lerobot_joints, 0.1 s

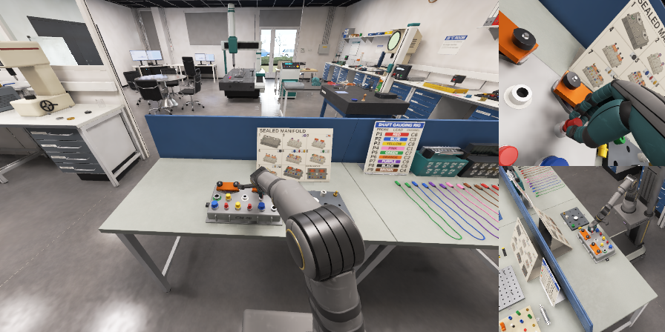R joints -34 21 -17 98 -25 30 48, 557 137 99, 2 -1 -100, 99 -17 2, 6, tips 12 28 104, 20 46 105, 5 47 105. Torso joints 511. Base. Camera 27 164 639, 81 4 -59, 5 -100 0
{"j1.pos": -34.2, "j2.pos": 21.4, "j3.pos": -16.7, "j4.pos": 98.2, "j5.pos": -25.4, "j6.pos": 29.9, "j7.pos": 48.5, "grip.pos": 8, "thumb_x.pos": 12.4, "thumb_y.pos": 27.6, "thumb_z.pos": 104.1, "index_x.pos": 19.6, "index_y.pos": 46.3, "index_z.pos": 105.4, "middle_x.pos": 5.4, "middle_y.pos": 46.6, "middle_z.pos": 105.5, "t1.pos": 511.2, "forward.pos": 0.0, "left.pos": 0.0, "turn_left.pos": 0.0}

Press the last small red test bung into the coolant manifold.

{"j1.pos": -34.5, "j2.pos": 22.1, "j3.pos": -17.0, "j4.pos": 98.8, "j5.pos": -25.9, "j6.pos": 28.7, "j7.pos": 49.3, "grip.pos": 0, "thumb_x.pos": 12.9, "thumb_y.pos": 39.1, "thumb_z.pos": 100.3, "index_x.pos": 18.3, "index_y.pos": 40.2, "index_z.pos": 103.2, "middle_x.pos": 5.0, "middle_y.pos": 40.4, "middle_z.pos": 102.5, "t1.pos": 511.1, "forward.pos": 0.0, "left.pos": -0.1, "turn_left.pos": 0.0}
